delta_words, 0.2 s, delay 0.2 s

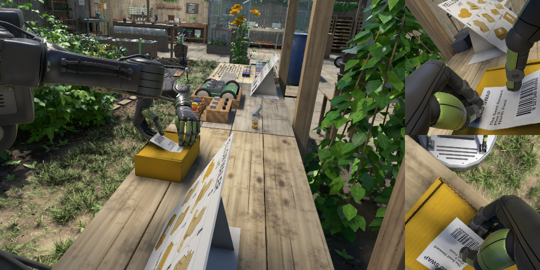R -134 403 988, 68 71 -18, -72 70 2, 17, tips 15 30 124, 21 63 125, 4 62 125, -12 60 122, -28 64 110. L -49 422 982, -1 89 -45, -33 42 85, 0, tips 15 -43 123, 21 -52 126, 4 -48 124, -13 -49 122, -28 -51 110. Base. Camera 514, 2 37 93, 100 -5 0

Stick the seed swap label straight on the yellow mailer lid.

R left 2 tipaway 0 open 1t500500500i500501500m500502500r500504500l500502500 L left 1 down 4 tipaway 0t501495499i500506498m500500499r500498500l500498499 B500500500
